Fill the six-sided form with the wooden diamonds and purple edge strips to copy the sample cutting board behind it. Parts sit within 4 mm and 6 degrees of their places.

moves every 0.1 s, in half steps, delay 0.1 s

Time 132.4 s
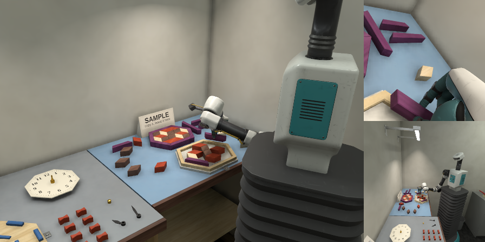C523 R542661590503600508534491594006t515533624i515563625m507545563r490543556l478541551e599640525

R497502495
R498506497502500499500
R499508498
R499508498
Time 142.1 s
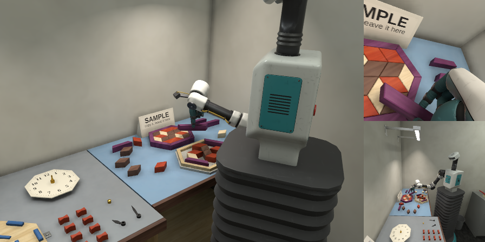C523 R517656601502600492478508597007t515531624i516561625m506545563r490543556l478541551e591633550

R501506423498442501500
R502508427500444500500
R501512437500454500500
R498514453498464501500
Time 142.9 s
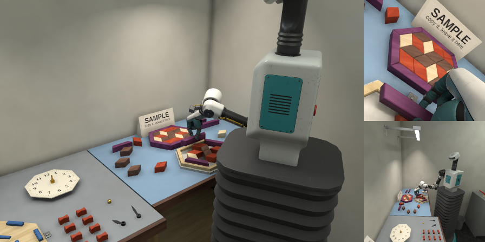C523 R517660583505600493435508576007t515531624i516561625m506545563r490543556l478541551e603635543

hold
hold
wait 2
R497498499
hold
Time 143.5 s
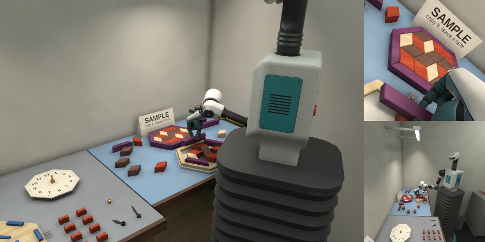C523 R517661583505600493436508576007t515531624i516561625m506545563r490543556l478541551e603635543

hold
hold
R497498499502500499500
R497500499503500501500
R497502499503502501500
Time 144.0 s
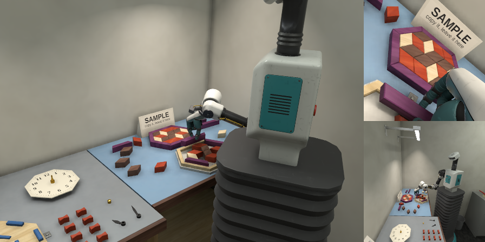C523 R517661584505600494436508576007t515531624i516561625m506545563r490543556l478541551e603635542

R499504498
R497506499
R499506498
R498506497
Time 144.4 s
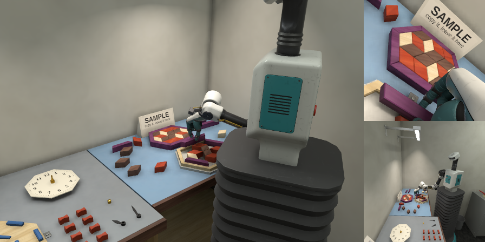C523 R517662584505600495436507577007t515531624i516561625m506545563r490543556l478541551e603636540

R498506497
R499508498
R499508498
R501506497
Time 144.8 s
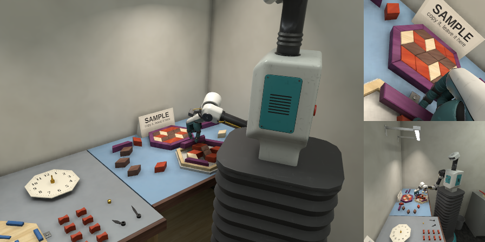C523 R517665584505600494436507577007t515531624i516561625m506545563r490543556l478541551e603636539

R500502496
R499502498t501506499i501495499
Rt500499500i500499500
R499500498t500498500i500502500
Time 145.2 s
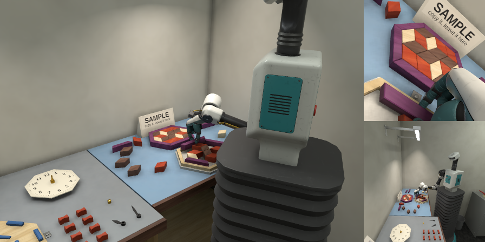C523 R517666584505600494436507577008t515530624i516562626m506545563r490543556l478541551e603636539

Rt500496500i500504500
Rt500495500i499507500m500500502r500499502l500499502
Rt500497500m500497504r500496503l501497503
Ri499503500m500499507r500499505l500498505
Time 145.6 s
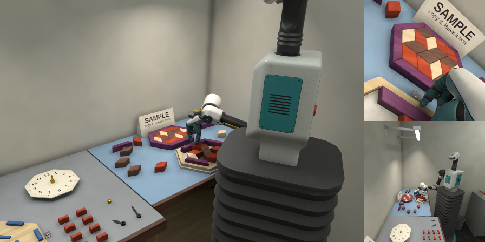C523 R517666584505600495436507577015t515525624i515568626m506544565r490542557l478540553e603636538

R499496498m500500504r500499503
R499492498m500500503r500501505l500500503
R499484498m500500502r500499505
R499472498l501500502
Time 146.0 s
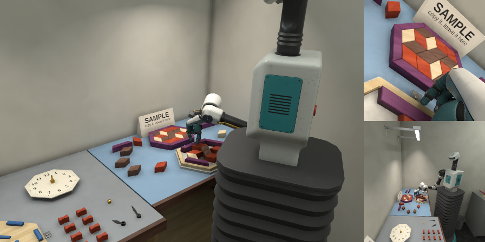C523 R517664584505600495436507577015t515525624i515569626m507543569r490541563l478539557e603636539

R496464498m500500502r500500502
R496462498m500500502r500500501l501500502
R499466498m500500502r500500501l500500502
R499478498m500500502
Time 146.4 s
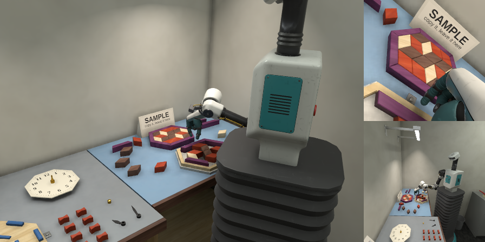C523 R517658584505600495436507577015t515525624i515569626m507543572r490540566l479539559e602635543

Rm500500502
hold
Rm500501502
hold
Rt500499500i500502500
Rt500491502i500511502
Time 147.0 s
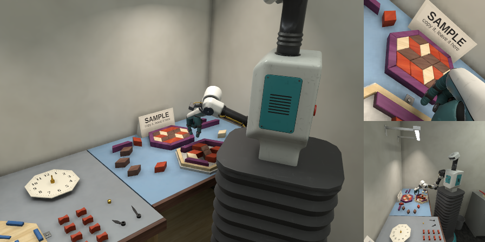C523 R517657584505600495436507577016t515525624i515569626m507543574r490540566l479539560e602635543

Rt500478502i500523501
Rt500470500i500531498
Rt500471497i500526496
hold
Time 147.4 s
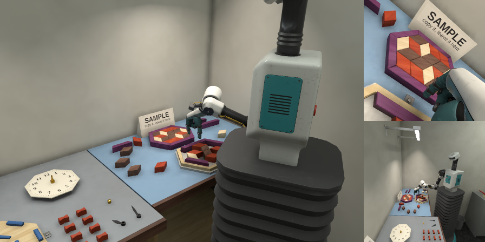C523 R517657584505600495436507577053t515501626i515595626m507544575r490540566l479539560e602635543

hold
hold
Ri501501500
R497496499t500504501i500493502
R482490501499506503500t500511501i500482498
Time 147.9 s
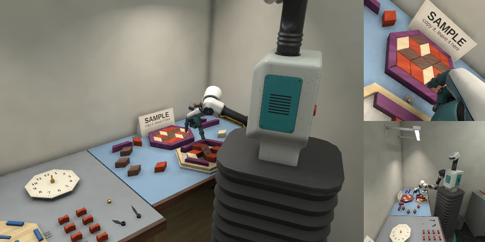C523 R517657584505600495436507577071t515488623i515606624m507544575r490540566l479539560e602635543

R464484505497514506500t500514501i500484499
R436486509494526510500t500512498i500488493
R416492514494534513500t500510493i501488484
R402500515496538516500t501512485
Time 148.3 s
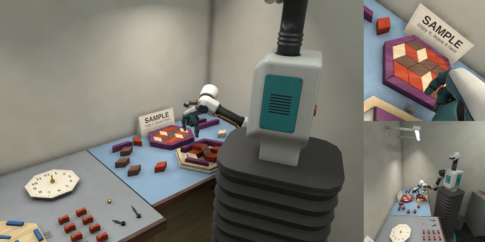C523 R508655585498600491446506584046t515504624i515586621m507544575r490540566l479539560e586638538

R398508515497542518500t501511484i500497492
R398514515497542518500t500505491i500500497
R399514517498542520500t499501498i500500499
R402516518500542521500t500502501i501496498m500500498r500500499l500500499
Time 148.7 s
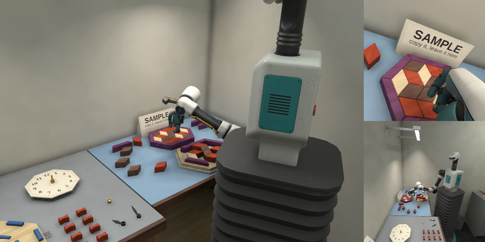C523 R484657590482598491475504597031t516515609i516578608m507544575r490540566l479539560e564638531

R402518518502542520500t500501499i500499500m499500500r499500500l501500500
R405520516504540519500t500504498i500498499m500500499r500500499l500500499
R411520515503536517500t500499500i500501500m500500501r500500501l500500501
R421520511505532516500t501500498i500501500
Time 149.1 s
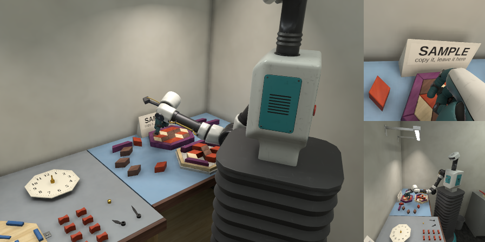C523 R467661593469595498499502600028t515517608i516576607m506544574r490540566l479539559e547632527

R428520512505530516500
R439520510505526513500
R449518509504524511500
R465514504504516507500t499500500
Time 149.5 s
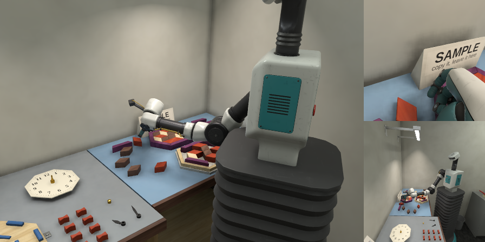C523 R452666596461592507519500598029t517517607i516577607m507544574r490540567l478539560e535624528

R479512500502510503500
R493506500501504502500
hold
hold
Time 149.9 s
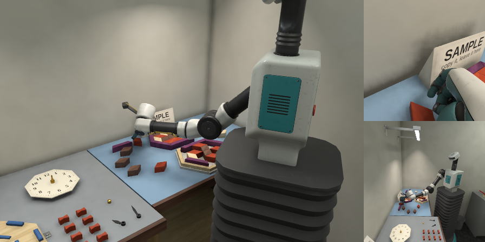C523 R448668597459591510525500597028t516517607i516577607m507544574r490540567l478539560e532621529

hold
hold
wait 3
R502494499
hold
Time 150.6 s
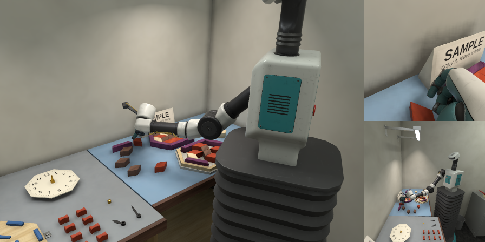C523 R448668597459591510525500597028t516517607i516577607m507544574r490540567l478539560e532621529

hold
hold
R502510496
R502524496
R502530496
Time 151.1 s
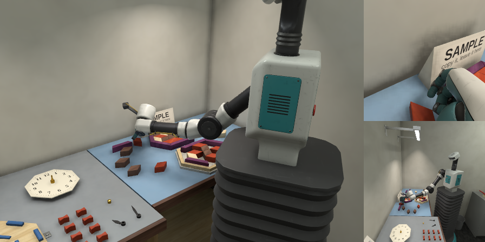C523 R448671597460591510525500597028t516517607i516577607m507544574r490540567l478539560e532621529

R501524497t501505500i501495500
R502516496
R502508499501500502500
Rt500503500i500495500
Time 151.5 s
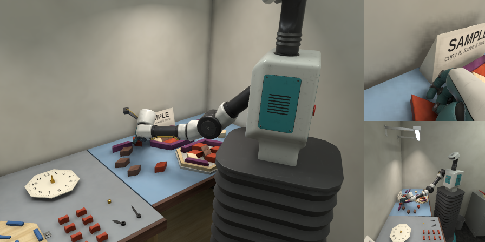C523 R448675597459591511525500597022t517521607i517573607m507544574r490540567l478539560e531621529

Ri500495500
Ri500495500
Rt500499499i500499499r500500499l501500499
Rt500502499i500498499m500500498r500500497l501501498
Rt501505498i501496498m500500497l501500497
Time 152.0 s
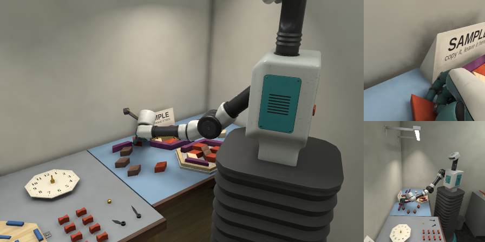C523 R448675597459591511525500597020t516521606i517570607m507544574r490540566l479539559e531621529

Rr500500497
R502488496t501506498i501493498m500500497r500500497l501500497
R501472497m500500497r500500497
R501456497m500500497r500500497l501500498
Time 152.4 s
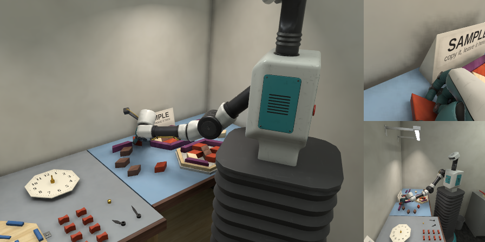C523 R448674597459591511525500597019t517523606i517569607m507544570r490540562l479539556e532621529

R502444496m500500497r500500497l500500498
R508446493500498500500
R517454490500494500500m500500497r500501497l500500498
R531468482500490500500
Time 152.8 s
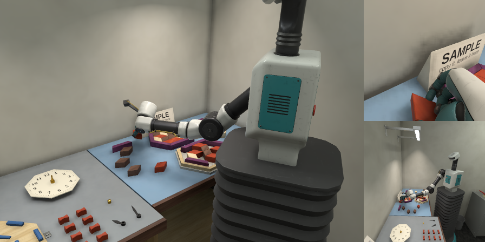C523 R449664596458590510523500597019t517523606i517570608m507544567r491540559l479539554e534623527

R549476474500484500500m500500497l500501498
R565484465500478500500
R576486460499474498500t499505499m500501498r499501499
R585488455499472498500
